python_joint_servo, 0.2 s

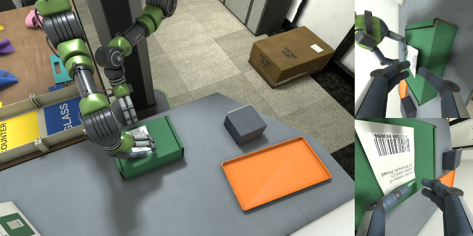R joints -8 31 55 2 -84 -82, 637 -49 102, 1 67 -75, 0 75 67, 24, tips 0 -18 143, 12 23 146, -12 23 146. L joints -49 4 87 -17 -79 55, 508 -71 115, 87 7 -48, -48 -4 -88, 16, tips 0 18 145, 12 -16 147, -12 -16 146. Torso joints 792. Base. Camera 992 -57 821, -52 18 -84, 32 95 0
right.servo_j([-0.136, 0.533, 0.951, 0.028, -1.470, -1.431])
right.gripper.move(0.024)
right.move_thumb(0.000, -0.018, 0.143)
right.move_index(0.012, 0.023, 0.146)
right.move_middle(-0.012, 0.023, 0.146)
left.servo_j([-0.849, 0.070, 1.524, -0.301, -1.375, 0.959])
left.gripper.move(0.016)
left.move_thumb(0.000, 0.018, 0.145)
left.move_index(0.012, -0.016, 0.147)
left.move_middle(-0.012, -0.016, 0.146)
torso.move(0.792)
base.move(0.000, 0.000, 0.000)

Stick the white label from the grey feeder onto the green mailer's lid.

right.servo_j([-0.132, 0.542, 0.893, 0.036, -1.431, -1.438])
right.gripper.move(0.063)
right.move_thumb(0.000, -0.057, 0.146)
right.move_index(0.012, 0.024, 0.147)
left.servo_j([-0.842, 0.080, 1.513, -0.298, -1.373, 0.952])
left.move_thumb(0.000, 0.017, 0.145)
left.move_middle(-0.012, -0.015, 0.146)
torso.move(0.791)
